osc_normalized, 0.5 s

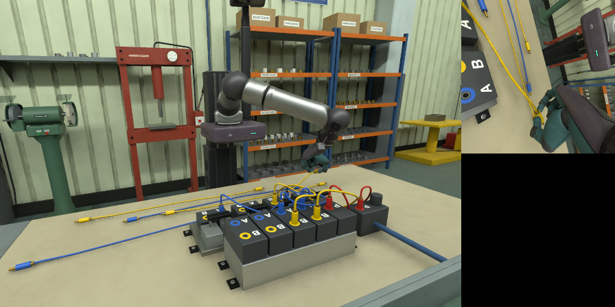R 506 183 904, -3 42 -91, -89 -42 -17, 2, tips 18 35 106, 19 58 108, 7 45 62, -10 42 55, -22 42 50. Base. Camera 1193 -436 1212, -90 35 -25, 37 93 -3

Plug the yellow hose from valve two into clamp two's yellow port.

[0.053, -0.101, 0.164, -0.089, -0.174, 0.154, 1.00, 0.000, 0.000, 0.000, 0.000, 0.000, 0.000, 0.000, 0.000, 0.000, 0.000, 0.000, 0.000, 0.000, 0.000, 0.000, 0.000, 0.000, 0.000]
